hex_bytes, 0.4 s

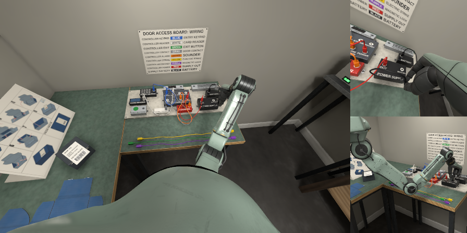R 276 601 563, -10 100 -2, 23 4 97, 0, tips 16 44 149, 23 69 151, 8 54 75, -14 51 67. Base. Head 14 53. Camera 1568, 0 80 60, 100 0 0

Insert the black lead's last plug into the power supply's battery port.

8779BC7A07F6BC27E9FFF80E8017FE800800800800800800800800800800800800800800
